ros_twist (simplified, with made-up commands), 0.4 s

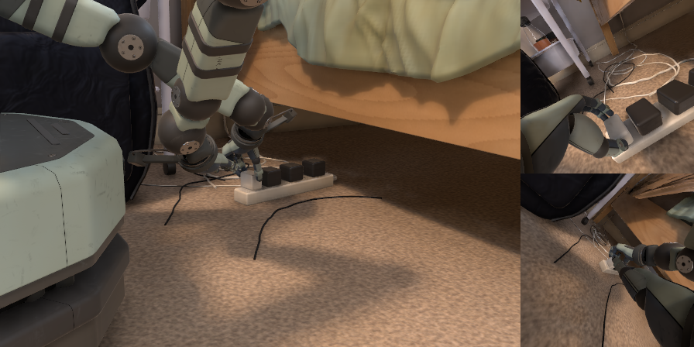R 460 134 79, 17 17 -97, 67 70 25, 23, tips 46 87 62, 22 118 85, 3 129 86, -15 123 81. L 633 306 65, 36 13 -92, 23 -97 -5, 41, tips 13 -11 105, 21 -65 106, 5 -65 105, -8 -36 47. Camera 69 -744 375, 47 84 -25, 87 -49 0

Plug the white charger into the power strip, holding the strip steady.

right_twist: {linear: {x: 0.000, y: 0.000, z: 0.000}, angular: {x: 0.00, y: 0.00, z: 0.00}}
right_gripper: {position: 0.023}
right_thumb: {thumb_x: 0.000, thumb_y: 0.000, thumb_z: 0.000}
right_index: {index_x: 0.000, index_y: 0.000, index_z: 0.000}
right_middle: {middle_x: 0.000, middle_y: 0.000, middle_z: 0.000}
right_ring: {ring_x: 0.000, ring_y: 0.000, ring_z: 0.000}
left_twist: {linear: {x: -0.018, y: 0.000, z: 0.057}, angular: {x: 0.01, y: -0.02, z: 0.00}}
left_gripper: {position: 0.067}
left_thumb: {thumb_x: -0.003, thumb_y: 0.026, thumb_z: 0.000}
left_index: {index_x: -0.003, index_y: -0.033, index_z: 0.000}
left_middle: {middle_x: 0.000, middle_y: -0.034, middle_z: 0.000}
left_ring: {ring_x: 0.000, ring_y: 0.003, ring_z: 0.017}
